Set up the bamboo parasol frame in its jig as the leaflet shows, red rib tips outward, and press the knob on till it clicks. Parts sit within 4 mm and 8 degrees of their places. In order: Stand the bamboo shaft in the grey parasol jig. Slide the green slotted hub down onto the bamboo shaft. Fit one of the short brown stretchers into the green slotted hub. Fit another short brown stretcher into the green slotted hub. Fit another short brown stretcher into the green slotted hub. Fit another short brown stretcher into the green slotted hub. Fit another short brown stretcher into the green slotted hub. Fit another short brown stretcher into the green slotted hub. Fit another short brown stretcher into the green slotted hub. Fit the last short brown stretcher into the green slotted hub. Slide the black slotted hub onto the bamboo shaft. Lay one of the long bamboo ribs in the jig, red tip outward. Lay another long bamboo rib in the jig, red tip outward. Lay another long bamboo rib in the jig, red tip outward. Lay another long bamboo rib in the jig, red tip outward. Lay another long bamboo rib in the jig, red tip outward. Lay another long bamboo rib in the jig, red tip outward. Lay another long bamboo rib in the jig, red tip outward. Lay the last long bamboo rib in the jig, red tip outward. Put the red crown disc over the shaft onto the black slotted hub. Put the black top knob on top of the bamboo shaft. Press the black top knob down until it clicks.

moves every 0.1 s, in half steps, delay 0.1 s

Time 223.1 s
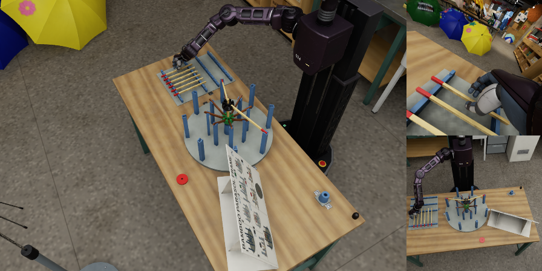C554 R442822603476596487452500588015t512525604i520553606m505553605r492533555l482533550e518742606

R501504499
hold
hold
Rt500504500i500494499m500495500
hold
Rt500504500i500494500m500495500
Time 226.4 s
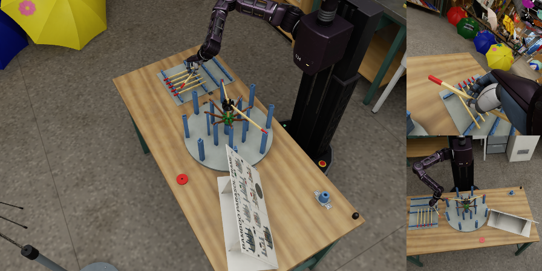C554 R470781548490599486418500558003t513530604i520546605m506547605r491534551l482534546e516716601

R551450404504476496500e503432424
R554458401506476497500e507438419
R554464398506476497500e510446414
R553468400506476497500e510460417
R553472397506476497500e516462417
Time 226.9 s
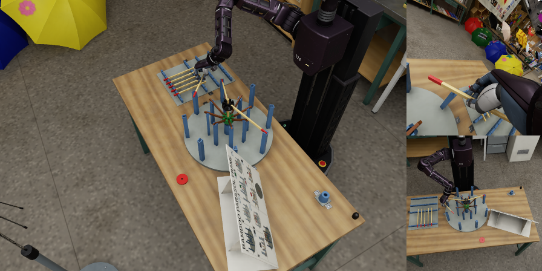C554 R483770525495599489408499540003t513530604i520546605m506547605r491534551l482534546e517699581

R554474395504474499500e523464412
R555476397504474499500e524472414
R555478397504474499500e523486418
R555480397506476497500e523494418
R555486394506476497500e526502418
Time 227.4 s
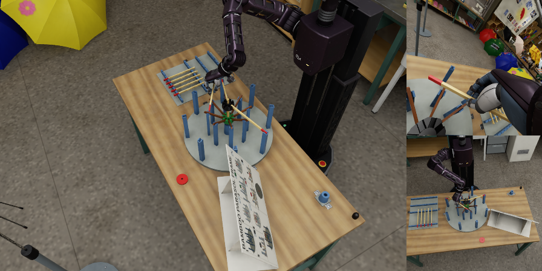C554 R495764499498600493402500520003t513530604i520546605m506547605r491534551l482534546e522691559

R555492397506474500500e527508419
R557500395504474501500e528516418
R555508400504476501500e530522419
R548520410504478499500e528528427
R540530427504480499500e519538442
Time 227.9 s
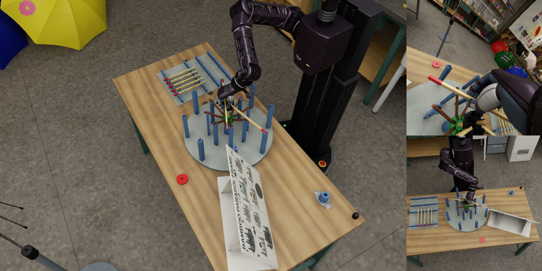C554 R509763474500600498400500499003t513530604i520546605m506547605r491534551l482534546e529694538

R524540456501486499500e503540466
R511544483499490499500
R504536499
R501524504499498499500
hold
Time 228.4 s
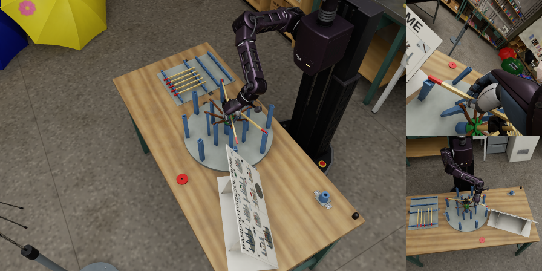C554 R514772464501600500401501487003t513530604i520546605m506547605r491534551l482534546e531702530

R503504500
hold
hold
hold
R501502499500504500500
R501504496499508501500e500514492
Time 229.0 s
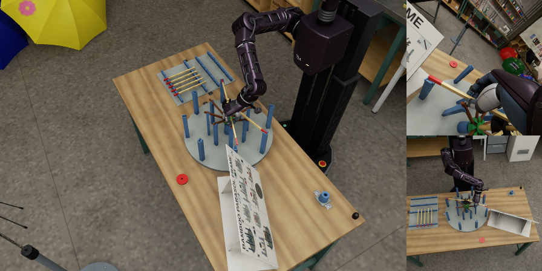C554 R514774464502600500401502487003t513530604i520546605m506547605r491534551l482534546e530703530

R503506494499510501500e499520490
R503506494500510503500
R503506497e497518494
R501506499t500503499e492522500
Re490518504
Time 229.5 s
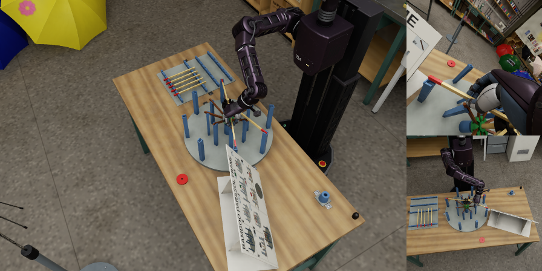C554 R514775463501600500400501494003t513530604i520546605m506547605r491534551l482534546e530707528

R501502501
hold
R503500500500502500500
hold
hold
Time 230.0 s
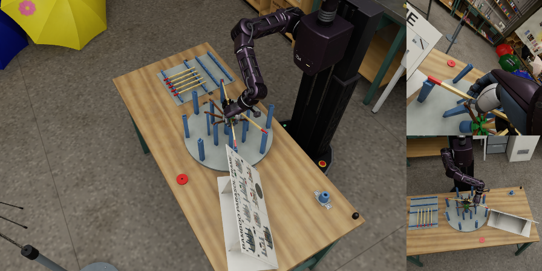C554 R514776463501600500400501494003t512530604i520546605m506547605r491534551l482534546e529709528

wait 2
R503500500499500501500
R503504500
R503508500499502501500
R504512501
R503510503
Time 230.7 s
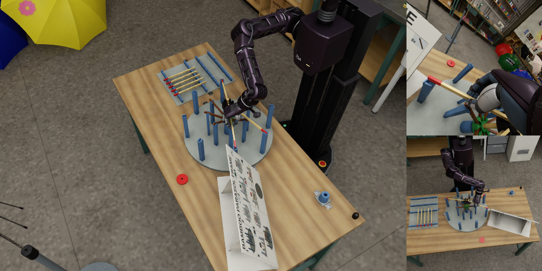C554 R514777463500600499400500495003t512530604i520546605m506547605r491534551l482534546e529710528

R503508506
R501506504
R503508503
R503506500
R503504500
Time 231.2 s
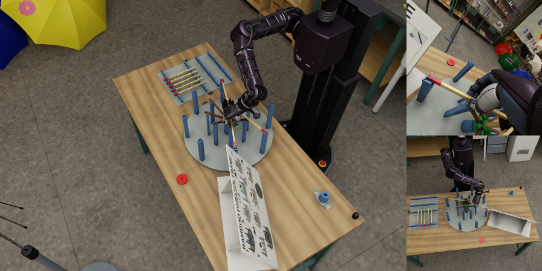C554 R514779463500600499400500496003t512530604i520546605m506547605r491534551l482534546e528711528

hold
hold
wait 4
R504500501
hold
hold
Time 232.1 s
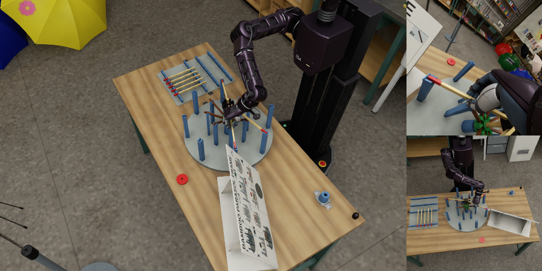C554 R514780463500600499400500496003t512530604i520546605m506547605r491534551l482534546e528711528

hold
hold
R501502501t500502500
Rt500501500i500499500m500499500
Rt500499500i500501500m500501500
Rt500497500i500504500m500504500
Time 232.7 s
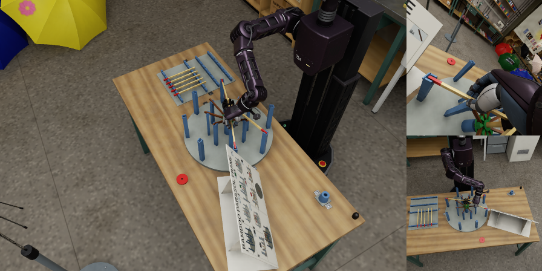C554 R514781464500600499400500496004t512530604i520545605m506546605r491534551l482534546e528711528

Rt500496500i500505500m500505500
Rt500497500i500506500m500505500
Rt500499500r500500502l500500501
Rr500499502l500499502
Rr500499502l500499502
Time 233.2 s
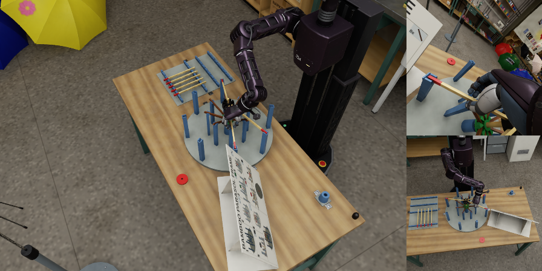C554 R514781464500600499400500496013t512526604i520552605m506552605r491534552l482534546e528711528

Rr500500502l500499502
hold
Rl501500501
Rr500500501l501500501
hold
R503486500
R503464500t500499500e504474507
R496444513500502500500e507450516
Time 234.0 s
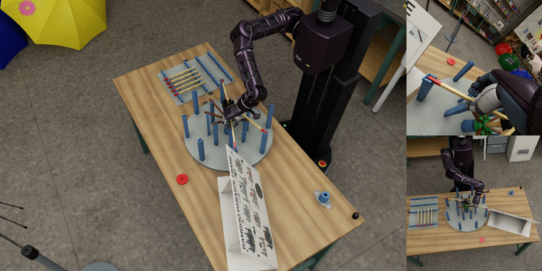C554 R514779464500600499400500496014t512526604i520553605m506553605r492533555l482533550e528711528

R482436538497508500500e507426533
R469442565496516501500e494430557
R457452588494522500500e480446573
R452464599494524500500e472462585
R449470602494524500500e481460583
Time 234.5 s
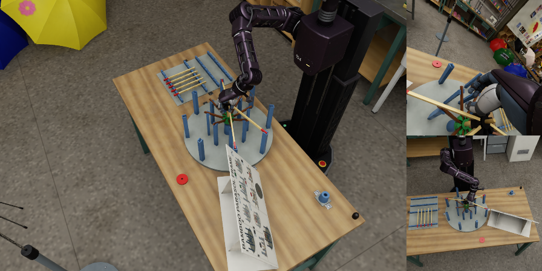C554 R507766477500600495400500507015t512525604i520553605m506553605r492533555l482533550e528697538

R452482602496524501500e490462578
R453502600496526501500e487478572
R453520600496526501500e480498571
R450530600496524501500e476510572
R452534599497524503500e479516569
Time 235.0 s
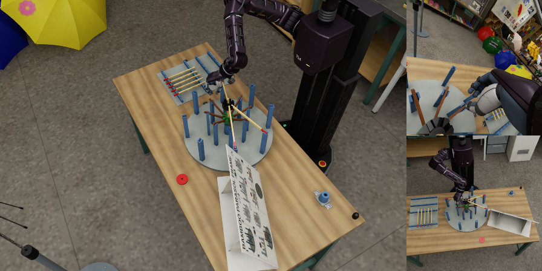C554 R494766502497600491404500528015t512525604i520553605m506553605r492533555l482533550e523691558

R453534597497524503500
R455534599496524501500
R453532597494524503500
R452534599496524504500
R455538596496524504500
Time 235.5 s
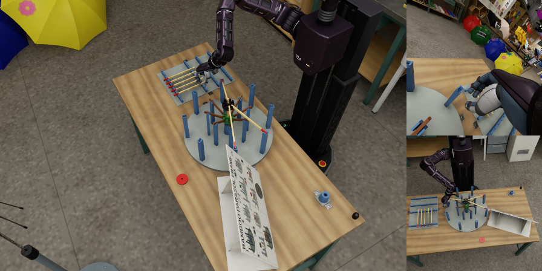C554 R482774527493599487412500547015t512525604i520553605m506553605r492533555l482533550e518696577

R455542596497524503500e491546571
R455546593497524503500e493558572
R456550592496522504500e496568572
R457554590497522506500e500570568
R457552590497522506500e504568561
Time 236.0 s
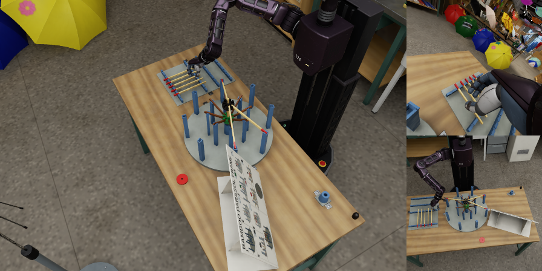C554 R470786550488598485422500563015t512525604i520553605m506553605r492533555l482533550e516708595

R457554590497524506500e507562552
R457554590496522504500e510560547
R456554589496522504500e513560544
R456552589497522506500e511556534
R457552588497522506500
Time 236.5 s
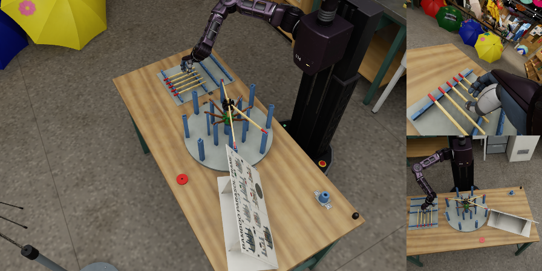C554 R458799573482597485436500577015t512525604i520553605m506553605r492533555l482533550e518724608

R460550582497520506500
R464544575497518506500e506542508
R470538561499516504500e506542506
R479536547497512503500e503532500
R486530528499508501500
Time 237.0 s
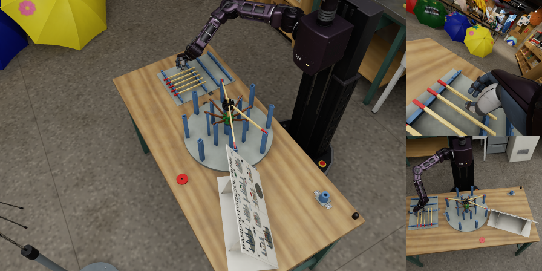C554 R449811592477596487449500586015t512525604i520553605m506553605r492533555l482533550e520735611

R493522513
R500512503
hold
hold
R501500499
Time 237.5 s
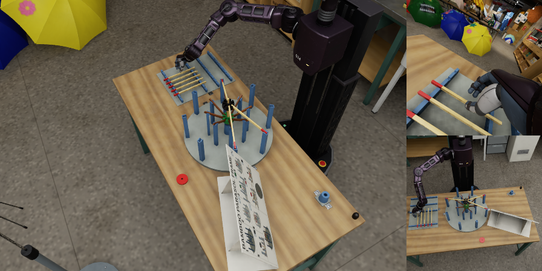C554 R447816595476596487451500587015t512525604i520553605m506553605r492533555l482533550e519738610

hold
hold
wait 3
R501496499
hold
hold
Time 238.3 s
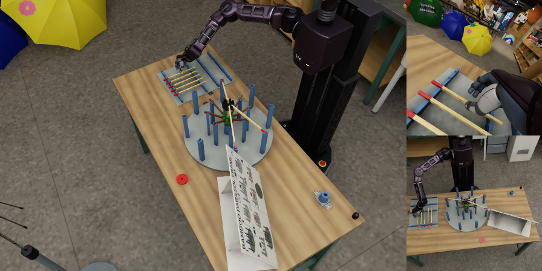C554 R447816595476596487451500587015t512525604i520553605m506553605r492533555l482533550e519738609

hold
R500514500
R497530503499502501500
R497536503
R499532501
R501522501
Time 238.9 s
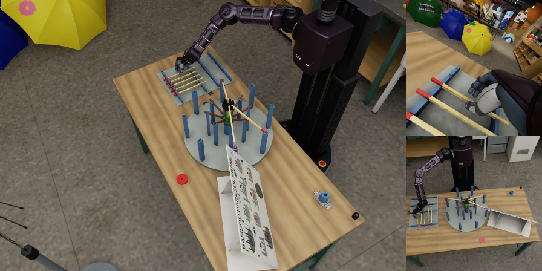C554 R446821595476596486452501588015t512525604i520553605m506553605r492533555l482533550e518740607

R503512500
R501504499
R501500499
hold
Rt500505500i500495500m500495500
hold
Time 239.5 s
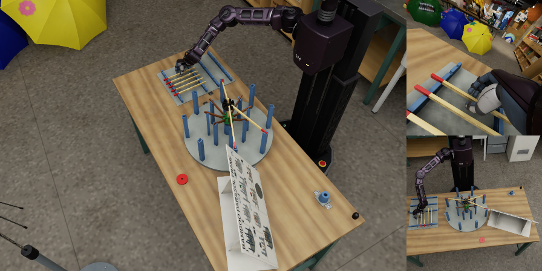C554 R446824596476596486452501588015t512525604i520553605m506553605r492533555l482533550e518743606

Ri499495500m500495500
Rt500504500i499495500m500495500
Rt500504500i500495500m500495500
Rt500499500i500494500m500497500
Rt501504499i499498499m499498499r500500499
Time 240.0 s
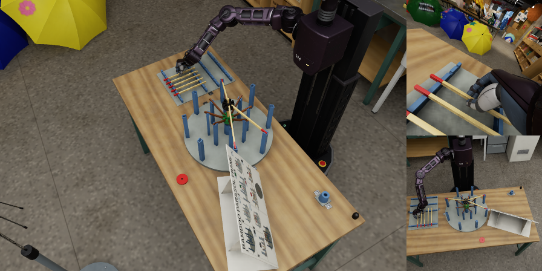C554 R446824596476596486452500588003t512530605i520546606m506546606r492533555l482533550e518742606

Rt501505498r500500498l500500498
hold
Rr500500498l500500498
Rr500501498l500501498
Rm500498498
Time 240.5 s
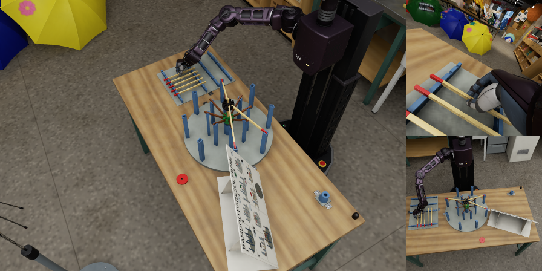C554 R446824596476596486452500588003t512531604i519546606m505546606r492533553l482533548e518742606

hold
hold
R503474497
R506448494501496501500
R521432479503484500500
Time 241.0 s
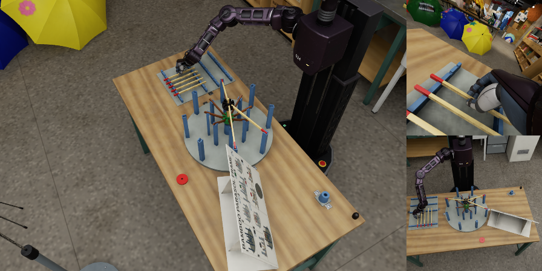C554 R446823596476596486452500588003t512531604i519546606m505546605r492534552l482534547e518742606

R537432463504472499500
R545436452503462497500e524460547
R550438448503458497500t500503499i500497499m500498500r500500499
R551440446503458497500
R550440445503458497500
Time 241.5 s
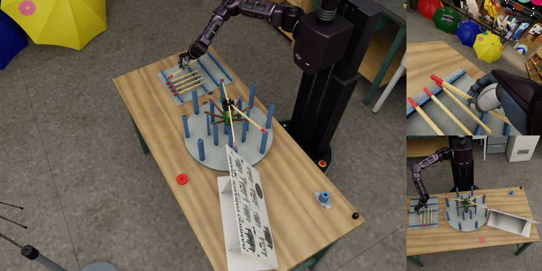C554 R454807587480597484433499574003t512531604i520546606m505546605r492534552l482534547e523732617

R548442446504458496500
R550442445504458496500
R550440445503458497500
R550440445503458497500
R550442445503458497500
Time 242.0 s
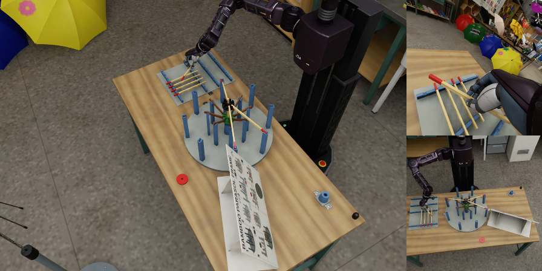C554 R467792573489598481411498546003t512530604i520546605m505546606r492534551l482534546e529729625

R548442444503458497500
R548444444503458497500
R550448445504458499500
R550452445504458499500
R551456444504456499500
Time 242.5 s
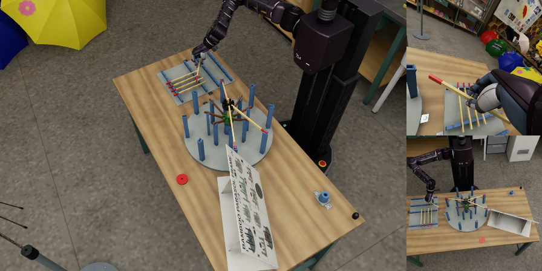C554 R479778560497598482401499512003t512530604i520546605m505546606r492534551l482534546e531727627

R550462442504456499500e496482493
R548468444504458499500
R550470445503458500500
R550474445503458500500
R550476445504458501500
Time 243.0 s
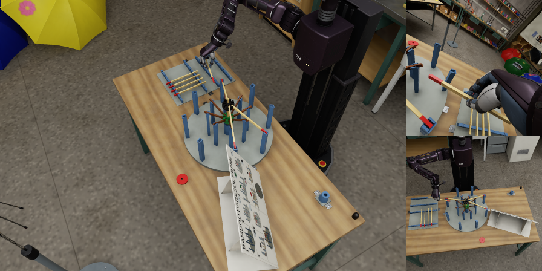C554 R491769547503599486403499475003t512530604i520546605m505546606r492534551l482534546e529723625

R551480444504458501500
R551484444504458501500
R551488444503458500500e483478472
R550494445503458503500
R550496445503460503500
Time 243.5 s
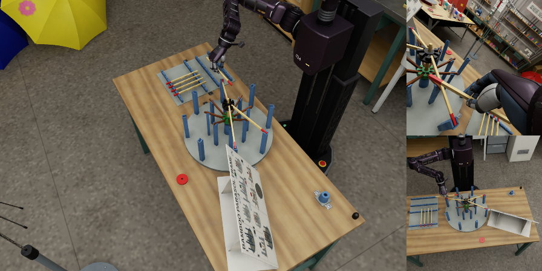C554 R503765533506599491419500442003t512530604i520546605m505546606r492534551l482534546e525718618

R551498444503460503500
R551500444501458501500
R550502445500458503500
R550502445500458503500e482486456
R552502445501458504500e482482450
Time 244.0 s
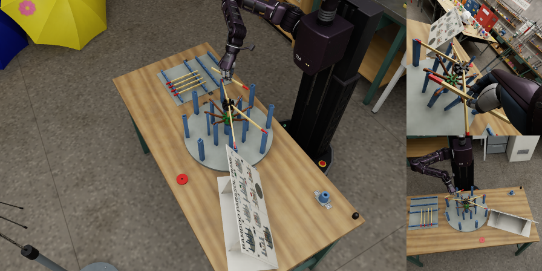C554 R515764520506600496444499417003t512530604i520546605m505546606r492534551l482534546e520715608

R551502446501458504500e483484449
R551502446501458504500e485486445
R551502444500458503500
R551502444500460503500
R551504446500460503500
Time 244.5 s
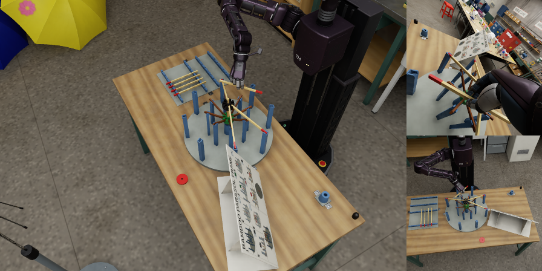C554 R527765506503600499477499403003t512530604i520546605m505546606r492534551l482534546e515711594

R548506449501462504500
R544510456501466504500
R534524466501476501500
R521538479501488501500
R511536489
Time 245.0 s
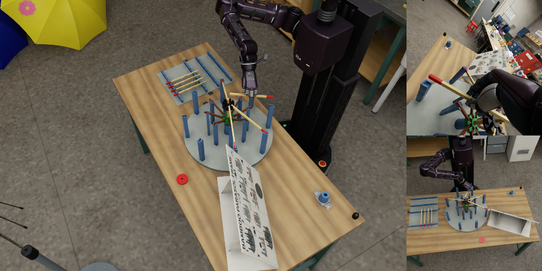C554 R538768495501600500507500400003t512530604i520546605m505546606r492534551l482534546e513711580

R507524496500500500500
R504512499
hold
hold
hold
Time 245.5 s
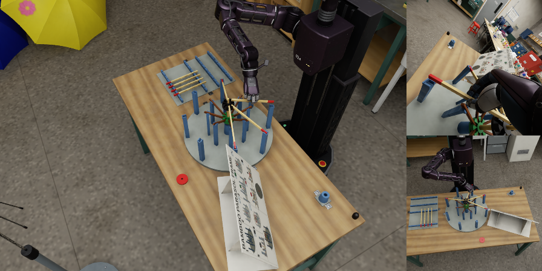C554 R539773494501600501509501400003t512530604i520546605m505546606r492534551l482534546e512714577

hold
R504506501500502503500
R507510501499504504500e500498497
R507512501499504504500
R506508500
hold
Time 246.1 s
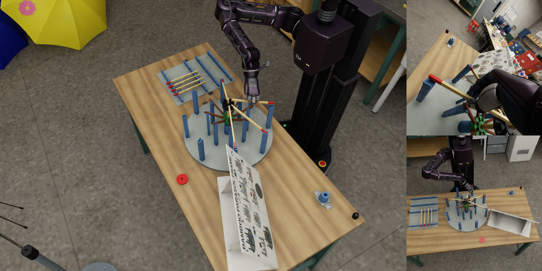C554 R540775494498600500506500400003t512530604i520546605m505546606r492534551l482534546e512714576

hold
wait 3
R501502499
R501504499497500500500
R501510499
R501514499
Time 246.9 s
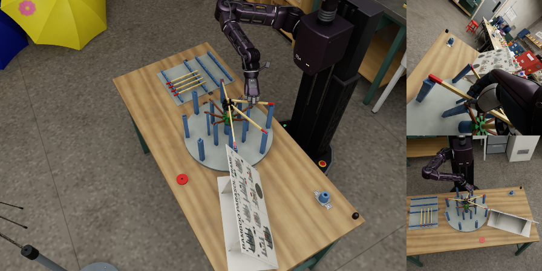C554 R540776494498600499506499400003t512530604i520546605m505546606r492534551l482534546e512715576

R499512499
R497508500
R497508500
R500510500
hold
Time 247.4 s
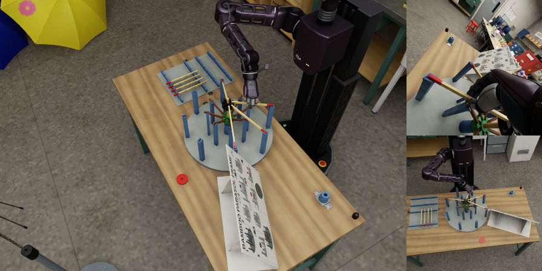C554 R539779494498600499506499400003t512530604i520546605m505546606r492534551l482534546e511717577

hold
hold
hold
hold
R503500497
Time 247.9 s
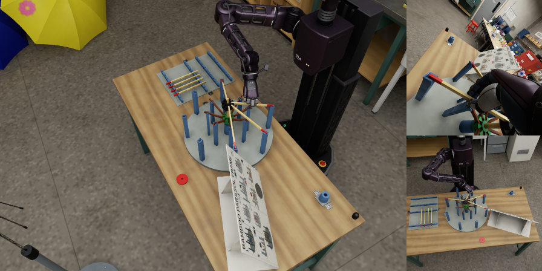C554 R539780494498600499506499400003t512530604i520546605m505546606r492534551l482534546e511718577

hold
R501500499
hold
R500500500
hold
hold
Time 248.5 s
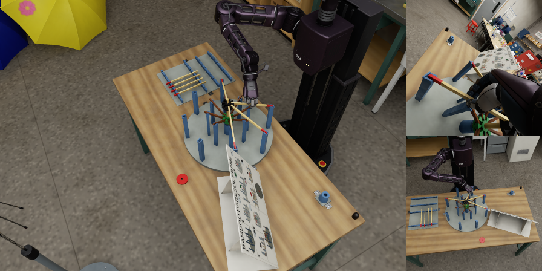C554 R539780494498600499506499400003t512530604i520546605m505546606r492534551l482534546e511718577

hold
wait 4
R503500500
hold
hold
hold
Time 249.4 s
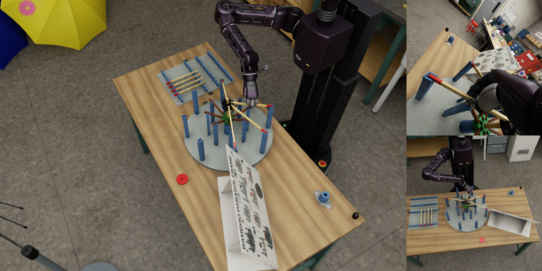C554 R539780494498600499506499400003t512530604i520546605m505546606r492534551l482534546e511718577

R501502499
Rt500503500m500498499
R501502499t500501500i500499500m500499500
Rt500499500i500501500m500501500
Rt500497500i500504500m500504500
Rt500495500i500505500m500505500
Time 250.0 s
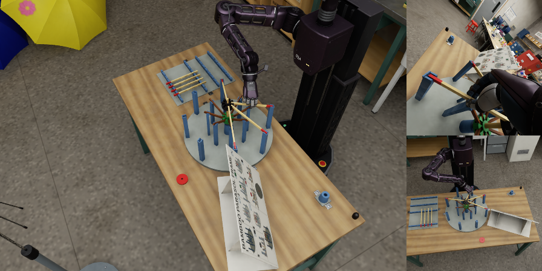C554 R539780494499600499506499400005t512529605i520546606m505547606r492534551l482534546e511718577

Rt500496500i500507500m500506500
Rt500499500i500504500r500500502l500500501
Rt501500500
Rr500500503l500500501
Rl500500501
Rr500500502l500500501
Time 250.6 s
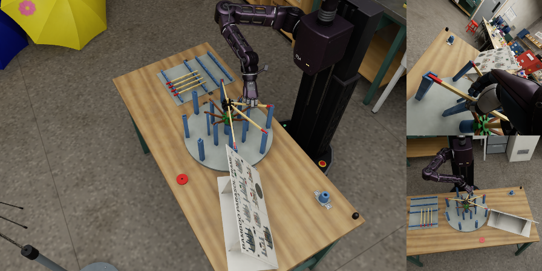C554 R539780494499600499506499400015t513525605i520553605m505553606r492534554l482534547e511718577

Rl500500501
Rl500500501
hold
R503490500
R503472500l501499501
R503450500
R504434499
R504428499
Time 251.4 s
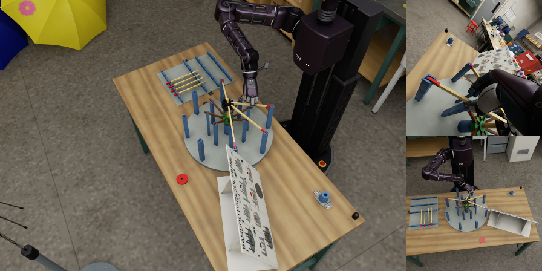C554 R539776494498600499506499400015t513525605i520553605m505554606r492534555l482533550e512715577

R501430499e514452509
R501440499
R501450499
R503466500
R501478499
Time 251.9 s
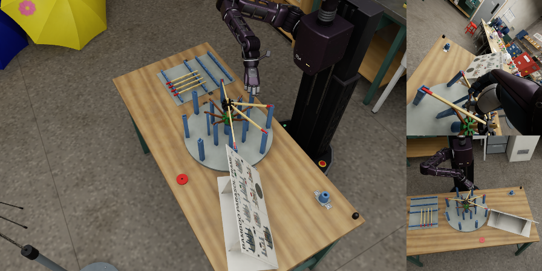C554 R539760494498600499506499400015t513525605i520553605m505554606r492534555l482533550e514705580

R501488499
R501494499
hold
hold
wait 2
B504498501
